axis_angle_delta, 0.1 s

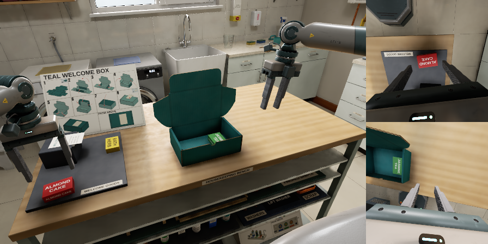R 643 -274 163, -1 15 -99, 7 -99 -15, 50. L 585 503 104, 0 0 -100, -18 98 0, 103. Base. Camera 17 220 539, 84 -20 -51, -26 -97 -5

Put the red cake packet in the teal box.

right position: 0.0 0.0 0.0
left position: 0.0 0.1 -4.8; rotation: -0.47 -0.88 -0.05 0.2; gripper: 10.0
base: 0.0 0.0 0.0
